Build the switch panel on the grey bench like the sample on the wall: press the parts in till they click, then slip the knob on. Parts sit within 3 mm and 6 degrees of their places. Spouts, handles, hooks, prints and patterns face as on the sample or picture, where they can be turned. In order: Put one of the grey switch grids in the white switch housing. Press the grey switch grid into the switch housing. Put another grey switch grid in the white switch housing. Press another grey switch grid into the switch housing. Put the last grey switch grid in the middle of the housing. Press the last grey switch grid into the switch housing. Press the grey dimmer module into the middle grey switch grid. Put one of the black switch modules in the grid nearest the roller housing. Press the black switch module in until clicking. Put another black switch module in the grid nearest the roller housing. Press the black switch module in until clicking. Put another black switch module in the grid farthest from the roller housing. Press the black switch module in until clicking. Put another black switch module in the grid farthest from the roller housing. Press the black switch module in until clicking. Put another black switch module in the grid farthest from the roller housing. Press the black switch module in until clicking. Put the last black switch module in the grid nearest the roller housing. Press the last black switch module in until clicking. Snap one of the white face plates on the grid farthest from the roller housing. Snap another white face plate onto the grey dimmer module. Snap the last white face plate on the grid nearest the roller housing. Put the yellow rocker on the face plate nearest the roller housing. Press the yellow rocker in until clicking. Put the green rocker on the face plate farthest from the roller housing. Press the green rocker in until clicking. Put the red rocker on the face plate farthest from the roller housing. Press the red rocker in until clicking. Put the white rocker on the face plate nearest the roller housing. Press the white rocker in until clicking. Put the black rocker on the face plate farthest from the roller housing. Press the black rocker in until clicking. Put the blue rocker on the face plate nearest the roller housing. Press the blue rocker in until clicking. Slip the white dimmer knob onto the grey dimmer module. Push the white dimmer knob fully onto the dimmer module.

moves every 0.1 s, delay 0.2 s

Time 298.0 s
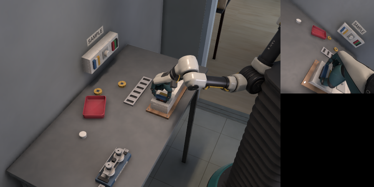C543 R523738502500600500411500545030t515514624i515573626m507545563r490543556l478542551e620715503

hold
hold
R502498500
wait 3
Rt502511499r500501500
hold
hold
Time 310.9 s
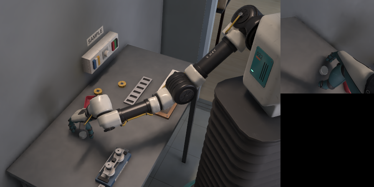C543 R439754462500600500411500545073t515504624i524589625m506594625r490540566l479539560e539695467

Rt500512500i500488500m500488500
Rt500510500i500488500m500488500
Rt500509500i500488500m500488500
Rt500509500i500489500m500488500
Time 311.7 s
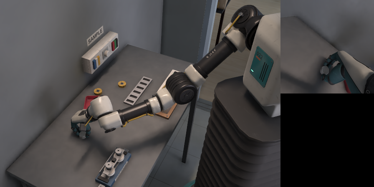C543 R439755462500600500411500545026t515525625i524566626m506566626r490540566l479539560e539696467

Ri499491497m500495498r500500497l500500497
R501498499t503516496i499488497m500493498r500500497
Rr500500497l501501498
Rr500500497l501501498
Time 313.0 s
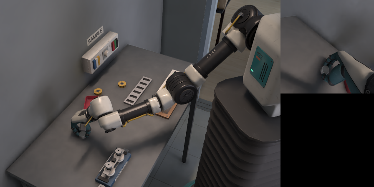C543 R439755462500600500411500545024t515526624i525565626m506565624r490541557l478542552e540696468

R534485524t503516496m500495499r500502499l500500499
R539487528
R541490529
R542494530
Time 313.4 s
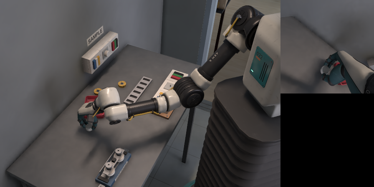C543 R448749469499600500411500545024t515526624i524566626m506565624r490542556l478542551e549706472

R540497529
R538501527
R532504523
R522507515
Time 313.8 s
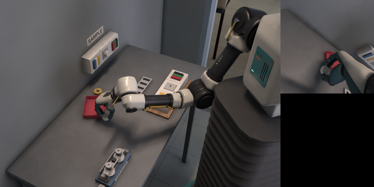C543 R464746481499600500411499545024t515526624i524566626m506565625r490543556l478542551e565716482

R512507508
R505504502
hold
hold
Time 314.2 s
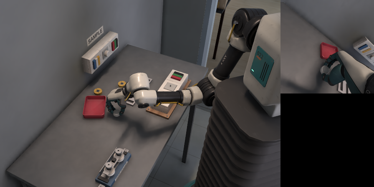C543 R474749488499600500411500545024t515526624i524566626m506565625r490543556l478542551e574719489

hold
hold
B494499500
B480498500
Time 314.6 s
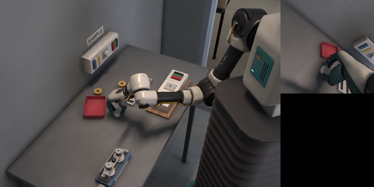C543 R474750488500600500411500545024t515526624i524566626m506565625r490543556l478542551e574720489

B464497501
B453496501
B450495501
B454495501
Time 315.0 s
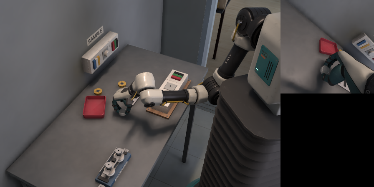C543 R483750492500600500411500545024t515526624i524566626m506565625r490543556l478542551e582720492

B465497501
B482499500
hold
hold
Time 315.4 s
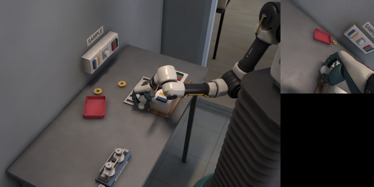C543 R502749500499600500410499544024t515526624i524566626m506565625r490543556l478542551e599720500

hold
hold
hold
R504497501
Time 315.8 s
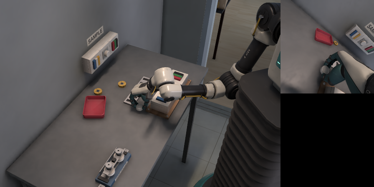C543 R499750498500600500410500544024t515526624i524566626m506565625r490543556l478542551e600719500

hold
hold
R500497499
R501487500
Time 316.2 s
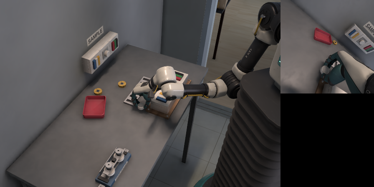C543 R501750499499600500410500545024t515526624i524566626m506565625r490543556l478542551e600720500

R504475502
R512463508
R522458515
R533463523
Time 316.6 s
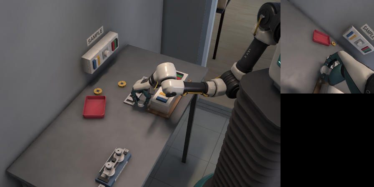C543 R501743500499600500410500545024t515526624i524566626m506565625r490543556l478542551e600719500

R540473529
R545485533500501499500
R547494534
R544503532
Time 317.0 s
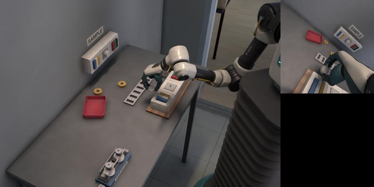C543 R515730510499600500411499545024t515526624i524566626m506565625r490543556l478542551e605720512

R540510528
R529513519
R517513510
R506508502
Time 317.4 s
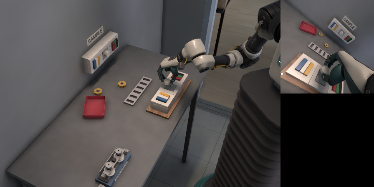C543 R533733523500600500411500545024t515526624i524566626m506565625r490543556l478542551e622712542

hold
hold
Rt502515496
hold
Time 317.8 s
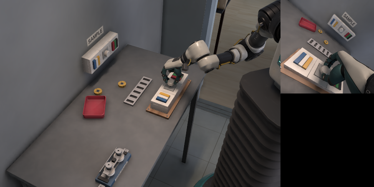C543 R536735525500600500411500545024t515526624i524566626m506565625r490543556l478542551e627707550

hold
hold
R499499498
hold
hold
